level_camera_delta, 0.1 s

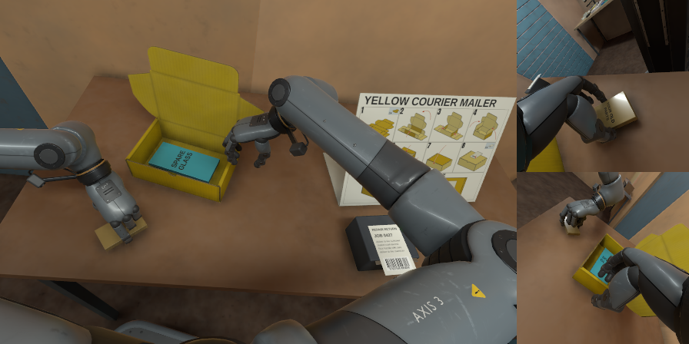R 28 514 417, 0 100 0, -97 0 23, 37, tips 17 20 123, 26 73 125, 6 74 125, -15 73 121. L -242 630 289, 3 100 -1, -73 3 68, 35, tips 16 -9 123, 26 -76 125, 6 -45 63, -14 -43 56. Base. Camera 654, 9 80 60, 99 -11 0

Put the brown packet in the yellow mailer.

R500500500500500500499t500500500i500500500r500499500 L500484500500500500485t502487499i499511498m500500500r500500500
